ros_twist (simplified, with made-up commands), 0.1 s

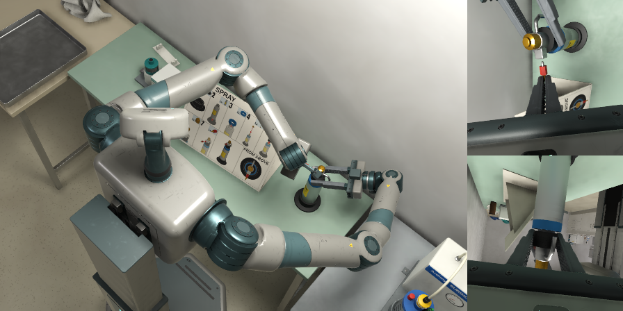R 583 -211 196, -43 84 -34, -89 -45 0, 46. L 566 -139 231, 49 10 -87, -84 -20 -50, 3. Base. Camera -309 -488 1761, 41 30 -86, 67 -74 7

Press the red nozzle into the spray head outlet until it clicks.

right_twist: {linear: {x: 0.000, y: 0.000, z: 0.000}, angular: {x: 0.00, y: 0.00, z: 0.00}}
right_gripper: {position: 0.033}
left_twist: {linear: {x: 0.002, y: -0.021, z: -0.001}, angular: {x: 0.00, y: 0.00, z: 0.00}}
left_gripper: {position: 0.000}
cmd_vel: {linear: {x: 0.000, y: 0.000}, angular: {z: 0.00}}
